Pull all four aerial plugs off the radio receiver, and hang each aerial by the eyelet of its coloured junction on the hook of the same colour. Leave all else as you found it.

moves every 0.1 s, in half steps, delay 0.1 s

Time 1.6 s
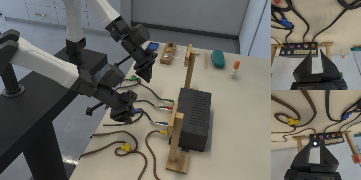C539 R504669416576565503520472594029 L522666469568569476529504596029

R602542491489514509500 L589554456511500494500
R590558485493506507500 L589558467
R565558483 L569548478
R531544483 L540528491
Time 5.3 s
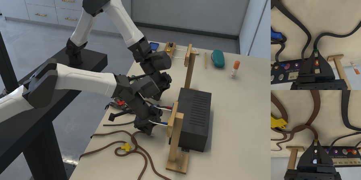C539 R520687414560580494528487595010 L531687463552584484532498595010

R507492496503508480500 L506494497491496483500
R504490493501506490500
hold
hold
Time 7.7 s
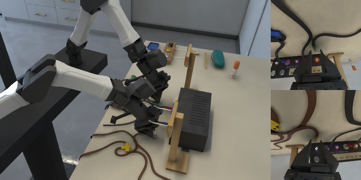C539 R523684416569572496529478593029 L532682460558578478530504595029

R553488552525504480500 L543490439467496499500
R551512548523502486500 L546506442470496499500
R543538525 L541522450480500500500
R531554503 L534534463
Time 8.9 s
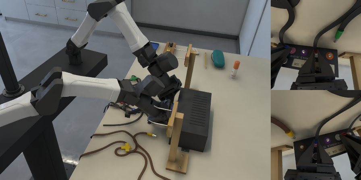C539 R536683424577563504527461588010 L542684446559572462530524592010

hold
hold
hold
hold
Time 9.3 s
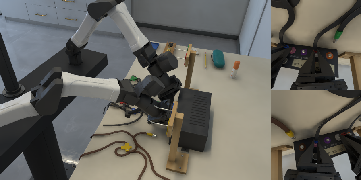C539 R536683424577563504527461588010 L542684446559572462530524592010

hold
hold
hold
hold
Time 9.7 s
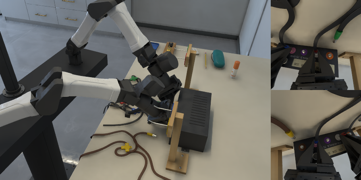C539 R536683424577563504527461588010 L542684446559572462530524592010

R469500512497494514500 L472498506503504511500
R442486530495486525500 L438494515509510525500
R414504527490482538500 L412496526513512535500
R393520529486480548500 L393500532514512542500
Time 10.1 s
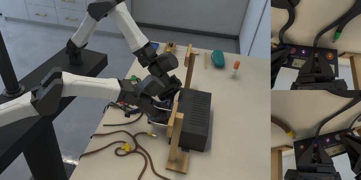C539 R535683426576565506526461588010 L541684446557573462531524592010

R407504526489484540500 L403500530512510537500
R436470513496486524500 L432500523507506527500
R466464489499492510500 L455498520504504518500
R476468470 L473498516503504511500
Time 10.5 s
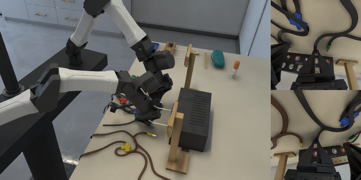C539 R519687428555583506527475593010 L527684451539586466530523593010

R469470463490492493500 L503506514500500500500
R457470461482488485500 L528516511499496487500
R450466459476486479500 L542522508497494480500
R452468458476486476500 L542524503497494480500
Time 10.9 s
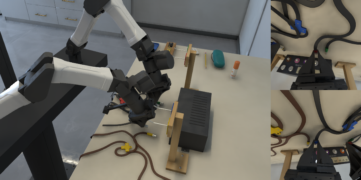C539 R509685422556583502520484597010 L528686453541585466529523593010

R452478466477486480500 L527518498494496480500
R450494473479486485500 L508510494493496482513
R456510479482488487500 L499508499496496487500
R465520482486492489513 L499498501499496493500
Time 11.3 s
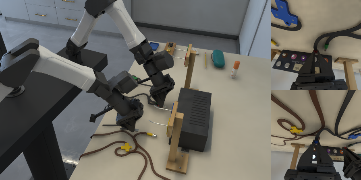C539 R500684415564577496511496599010 L533688452552577463530524592023

R480522489490496493500
R490516493494498497500 L504488496
R496510496
R494510497
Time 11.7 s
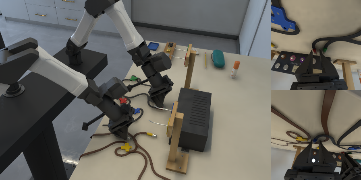C539 R496689412566575493508502600023 L532689452552577464530523593023

hold
R494510497499500501500
hold
hold
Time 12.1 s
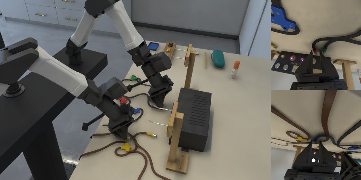C539 R496689413566575494508502600023 L532689452552577464530523593023

hold
hold
hold
hold
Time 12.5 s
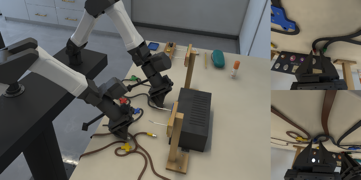C539 R496689413566575494508502600023 L532689452552577464530523593023

hold
hold
hold
R501464499499500499503 L508454494499500496503
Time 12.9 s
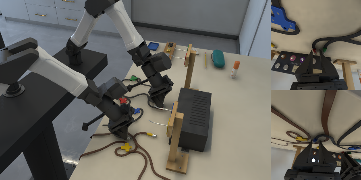C539 R496689413566575494508502600023 L532689452552577464530523593023

R506426494500500497503 L503426494500502494500
R507428473503492494503 L476434502506508491500
R512452456507484490500 L445464513508516486500
R512478436508480489500 L421490523510520487500
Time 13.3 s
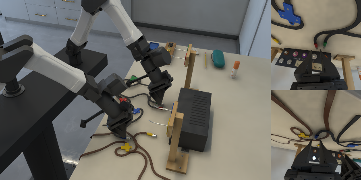C539 R496683410566575496504501600026 L529680452553577464533521592026

R508490435508480491500 L415500529511520489500
R503492458506486494500 L421498526511518489500
L421498526510520487500
R501488496501498496500 L421496523508520486500
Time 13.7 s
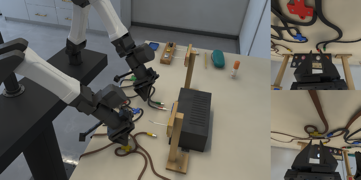C539 R496683400568573506494497600026 L513681458552576462546512588026

L420496522510520484500
L420494522510520484500
L428496524508518486500
L453496519507512490500
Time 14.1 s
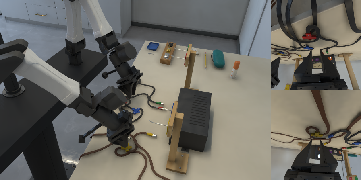C539 R496683399568573506494497600026 L498681461552575460557505582026

L483498509503506494500
L499496501
hold
hold
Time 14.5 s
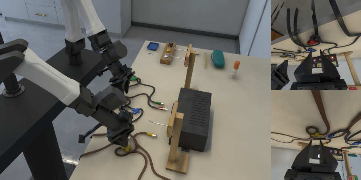C539 R496683399568573506494497600026 L492681463552575459561501579026

hold
R487512507499496504500 L479518499500500511500
R476536513496494513500 L460536497502500524500
R475544509497494514500 L458544503504500524500
R479546507499494513500 L470538507507500518500
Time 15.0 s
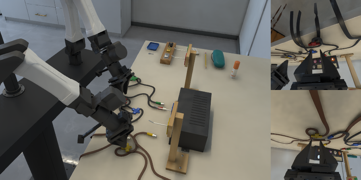C539 R495685400566575506494498600026 L490684463548577459561505579026

R482542504497496511500 L482528507506500511500
R483536503 L484522507506500511500
R489526503 L487514504
R489522503
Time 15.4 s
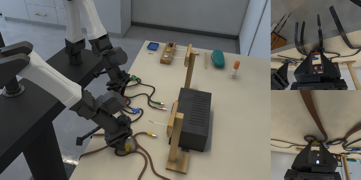C539 R493690400563577506493498600026 L487689465542582462560506580026

R489522503499498507474 L490508501503502506474
hold
hold
hold
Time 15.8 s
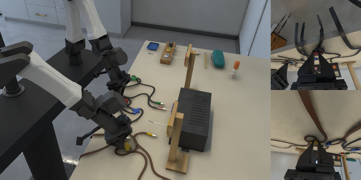C539 R493690401563578507492498600013 L486689465542582462560506579013

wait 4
L500496497499500501510
L507486496499500499508
L508490494
L511496491501502501500
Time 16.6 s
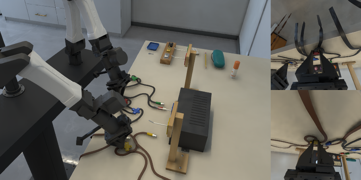C539 R493690401563578507492498600013 L487689465542582462560506580021

L517498489500502500500
L517502489
L504510499
L496514504501500501500
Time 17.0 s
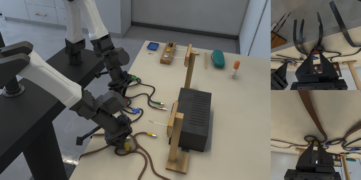C539 R493690401563578507492498600013 L489689464542583463560506580021

L496510504
hold
hold
L494508506501500501479
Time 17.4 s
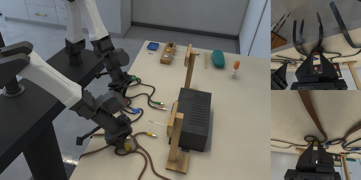C539 R493690401563578507492498600013 L489689464542582462560505580021

hold
hold
hold
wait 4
R499476499499500501500 L504468499500500500500
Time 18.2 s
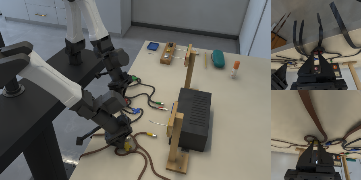C539 R493690401563578507492498600013 L489689464542582462560505580013

R506430494500502494500 L513432496496498496500
R507402484498504479500 L531416503490488485500
R511388472500504463500 L548424514484478476500
R510388465501506453500 L554430522483472472500
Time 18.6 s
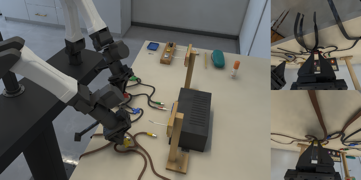C539 R493680399567574505494499600013 L491679465547579462557505582013

R510394462501506453500 L551434525481472470500
R507404465501506456500 L545436525481472473500
R507406465501506456500 L547436527481470473500
R505404469503504455500 L548434525481470470500
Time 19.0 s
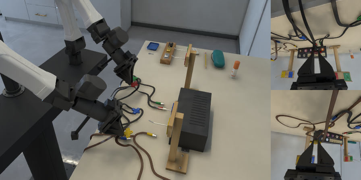C539 R494660393587550504496498600013 L502665469568563464541507591013

R507398473503502455500 L550432527480472469500
R508394474503502455500 L552426527480472469500
R514398472504502456500 L554422528480472469500
R530416470503502463500 L557418525480470469500
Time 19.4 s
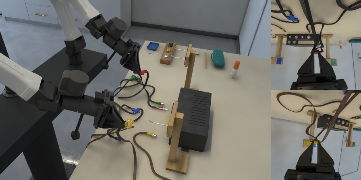C539 R495644388597526504497497600013 L511653474584546471527512596013

R545438471501502470500 L561412524479470468500
R558462476500500483500 L561422521480474472500
R564478478500500492500 L564432518481476473500
R545488486 L565442511486478477500
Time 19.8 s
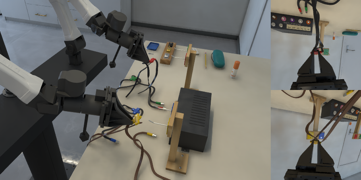C539 R504638383599516503498497600013 L521642478594529481513519597013

R523494491 L566452504487482482500
L568464494493490487500
L566476487497496492500
L547484487
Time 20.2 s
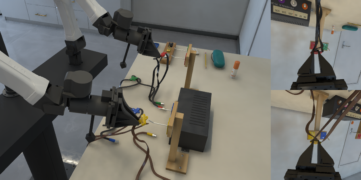C539 R506638383599515503498497600013 L531637477597522486508523597013

L525486494499500496500
hold
hold
hold
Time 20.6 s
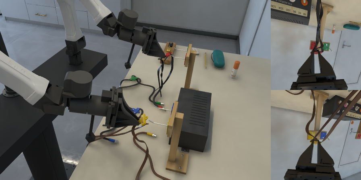C539 R506638383599515503498497600013 L534637476597522487508523597013

hold
hold
hold
hold
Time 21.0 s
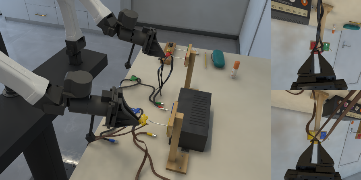C539 R506638383599515503498497600013 L534637476597522487508523597013

hold
hold
hold
hold
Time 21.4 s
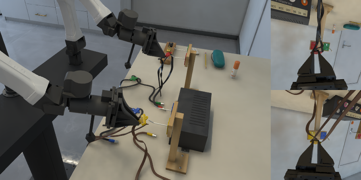C539 R506638383599515503498497600013 L534637476597522487508523597013

hold
hold
hold
hold
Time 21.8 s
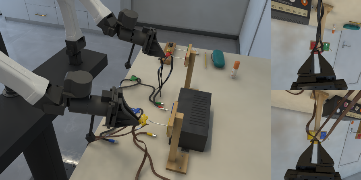C539 R506638383599515503498497600013 L534637476597522487508523597013

hold
hold
hold
hold
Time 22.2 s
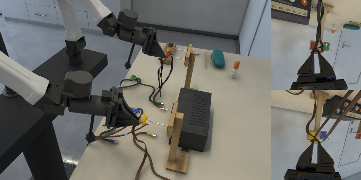C539 R506638383599515503498497600013 L534637476597522487508523597013

hold
hold
hold
R507498496496500499500 L507490499
R510500493487498496500 L506496500506502497500
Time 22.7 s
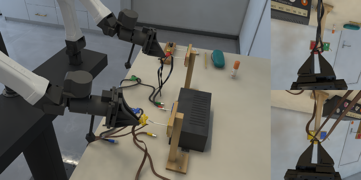C539 R506638383599515503498497600013 L534637476597522487508523597013

R510504490479498496500 L503504503511502500500
R510506493482498496500 L503512503510502501500
R508508494491500497500 L504518504507500504500
R507512496497500500500 L504522501506500506500
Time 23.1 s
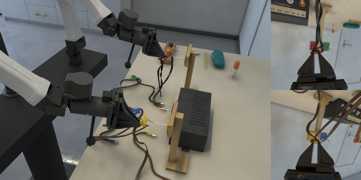C539 R506639382599515503496507600013 L534638477597523487509518598013

R507514496 L504518499
R511506500 L508508497
R517504500500500497500 L516504498501500499500
R517516497499500496500 L516514496500500497500
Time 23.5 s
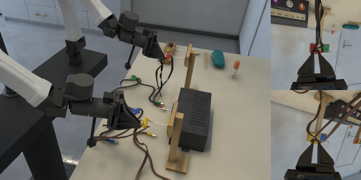C539 R507640382599515503496507600013 L534639477596524487509517598013

R511526500499500493500 L513522496500500497500
R506526500 L506520500
L500518503
hold
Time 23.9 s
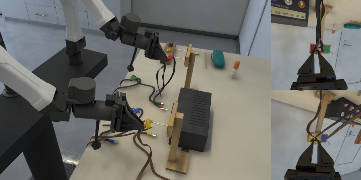C539 R509641382600509502497507600013 L537640476597521487509518598013

hold
hold
hold
hold
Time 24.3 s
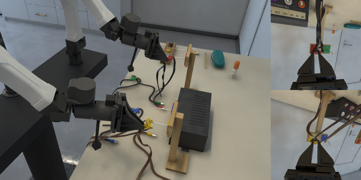C539 R509641382600509502497507600013 L537640476597521487509518598013

hold
R508526491494502489500 L504518501499500490500
R520528483489506472500 L508518500494500477500
R528518483487506462500 L513518499491502469500
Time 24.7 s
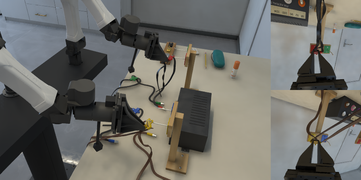C539 R511642381600504501499509600013 L538641476598516487510519598013

R530504487488504463500 L513516499491502469500
R534498488490502468500 L514516497491502469500
R534494488493500476514 L517514494493500470500
R523494491496498484500 L525504491496500479500
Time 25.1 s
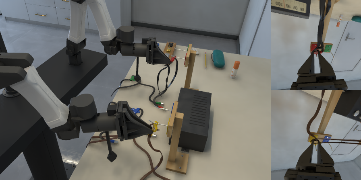C539 R516643379598481500503516599013 L540642475599492486515524596013

L534496488499502487514
L527496490
R506494497 L514494494500502497500
hold
